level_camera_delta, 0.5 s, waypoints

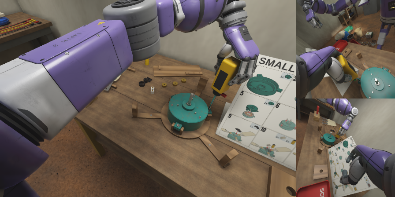R 478 168 55, 0 100 0, -34 0 94, 16, tips 17 25 106, 17 69 108, 6 44 74, -10 40 66. L 236 270 343, -5 100 -5, -51 2 86, 36, tips 16 -19 125, 22 -70 125, 5 -70 125, -12 -66 121. Base. Head 32 47. Camera 490, 0 73 68, 100 0 0

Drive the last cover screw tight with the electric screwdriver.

R501500500500500500501t500500500i500500500m500500500r500500500 L501492500500462500485t502470492i499518495m500510497r500502499 B500500500
